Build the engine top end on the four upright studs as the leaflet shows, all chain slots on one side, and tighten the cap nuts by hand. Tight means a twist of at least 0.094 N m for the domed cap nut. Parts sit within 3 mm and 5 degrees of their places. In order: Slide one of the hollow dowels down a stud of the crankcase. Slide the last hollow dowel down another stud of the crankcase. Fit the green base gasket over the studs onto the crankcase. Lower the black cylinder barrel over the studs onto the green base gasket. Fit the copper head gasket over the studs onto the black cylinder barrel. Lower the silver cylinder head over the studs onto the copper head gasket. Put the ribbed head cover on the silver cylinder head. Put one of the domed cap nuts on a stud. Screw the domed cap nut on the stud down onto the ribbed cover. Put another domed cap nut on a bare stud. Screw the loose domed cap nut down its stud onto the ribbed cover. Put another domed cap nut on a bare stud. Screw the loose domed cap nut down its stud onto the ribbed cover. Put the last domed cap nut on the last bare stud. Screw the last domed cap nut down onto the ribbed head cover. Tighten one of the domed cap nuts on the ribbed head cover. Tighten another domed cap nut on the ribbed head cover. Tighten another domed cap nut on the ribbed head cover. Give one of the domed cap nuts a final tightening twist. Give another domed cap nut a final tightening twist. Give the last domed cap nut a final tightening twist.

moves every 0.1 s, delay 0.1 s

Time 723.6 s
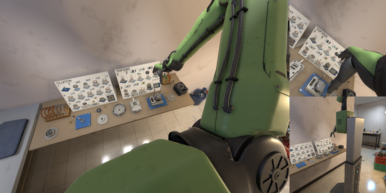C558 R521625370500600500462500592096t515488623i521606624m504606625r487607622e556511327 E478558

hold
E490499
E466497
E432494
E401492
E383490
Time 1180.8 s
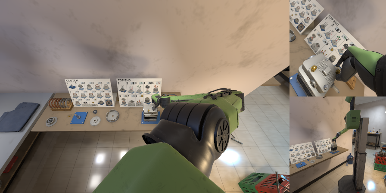C554 R518670351500600504463496593014t504525624i515564625m507543575r490540566e588585306 E451554

R519498496495500498500t519504501
R519500509t515504500
R515501519t499502500i499494499
R500499518503500502500t494501500i500495499
R486499513506500504500t493500500i500499500
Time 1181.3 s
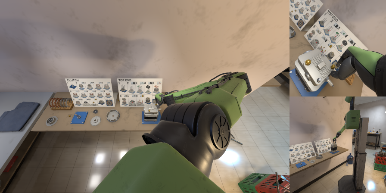C554 R524669356501600501463500593011t519529625i515564625m507543575r490540566e588574316 E451554

R477500500505500503500
R475501488503501501500t499501500
R484500480500500500500t506503500
R497499478497500499500t513505500
R511498485495500498500t518505501
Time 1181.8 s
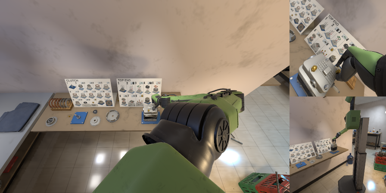C554 R518670351500600504463496593013t504526624i515565625m507543575r490540566e588586306 E451554

R518498496495500498500t518505500
R514499507t515505499
R508500514500501500500t502501500i500493499
R504499511501500501500t495498501i500495499
Ri500499500
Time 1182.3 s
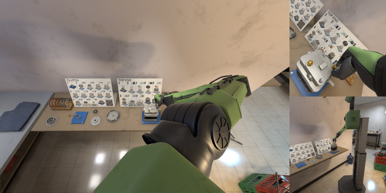C554 R524669354501600500463500593009t519530624i515564625m507543575r490540566e588574315 E451554

Rt496499500
Ri500501500
hold
hold
hold
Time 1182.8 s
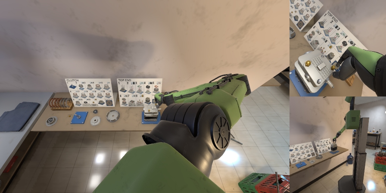C554 R524669354501600500463500593010t515529624i515564625m507543575r490540566e588574316 E451554

hold
hold
hold
hold
R497500498499503503500
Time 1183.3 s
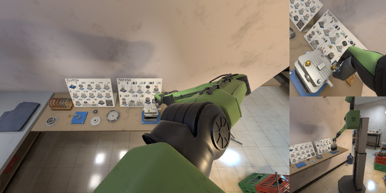C554 R524669354501600500463500593010t515529624i515564625m507543575r490540566e588574316 E451554

R495501497499505505500
R494501497499505505500
R494500498499505504500
R495500499500504503500
R496500499500502502500
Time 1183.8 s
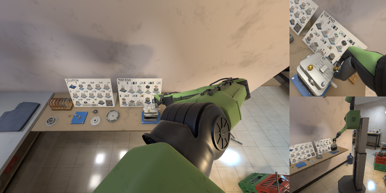C554 R521670354494600499471499596011t511529624i515564625m507543575r490540566e589578312 E451554

Rt505500500
Rt507500500
hold
Rt509500501
hold
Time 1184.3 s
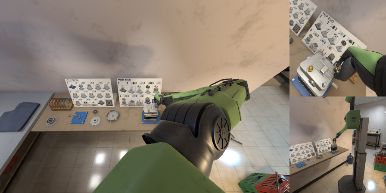C554 R521670353493600499471499596011t516528624i515564625m507543575r490540566e589578312 E451554

Rt501500500
Rt499500500
R500501500t498500500
Rt497500500
hold
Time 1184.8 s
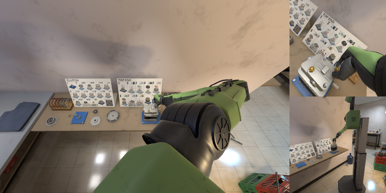C554 R521670353493600499471499596010t517529624i515564625m507543575r490540566e589578312 E451554

Rt497500500
R501501501
R502501501
Rt498500500
R501501500
Rt498499500
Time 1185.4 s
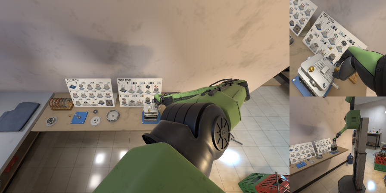C554 R521670353493600499471499596010t515529624i515564625m507543575r490540566e589578312 E451554

Rt498499500
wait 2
Rt499504500i500495500
Rt500504500
Rt500504500i500495500
Rt501505500i501495500
Ri500499500
Rt500505500
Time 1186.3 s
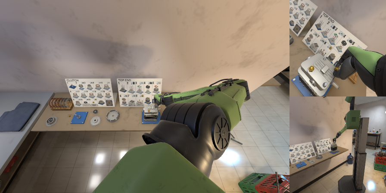C554 R521670353493600499471499596004t515533624i516560626m507543575r490540566e589577313 E451554

Rt500505500
Rt501507498i502490497m500500499r500500499
Rt501514495i503481494m500500497r500500497
Rt502520491i504475490
R500502500500503501500i504477491m500500497r500500497
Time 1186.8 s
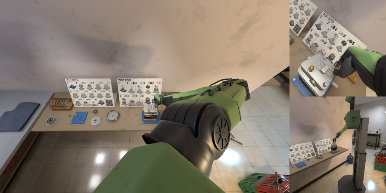C554 R521670353493600499471499596000t515535624i516558626m507544573r490540564e589577312 E451554

R500501500500508502500t502521492m500500497r500500497
R500501500500512503500m500500497r500500497
R501501500499514504500m500500497r500500497
R501502500499515504500
R501502500500515503500t506521492m500500497r500501497
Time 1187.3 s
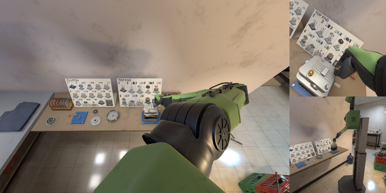C554 R521670353488599499489499599000t513536624i516557626m507544568r490540560e589582309 E451554

R501502500500514503500
R501502500500514503500m500500497r500501498
R501502500500515502500
R501502500500515501500t508521492m500501498r500501499
R500502500500515500500
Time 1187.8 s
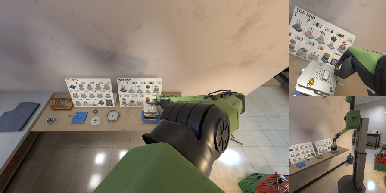C554 R521670353483599504517499599000t511536623i516558626m507544564r490542557e588591303 E451554

R500501500500514500500
R500501500499514500500t509520493m500500499r500501499
R500501500499513499500
R500501500499513498500
R500501500499512498500t510520492
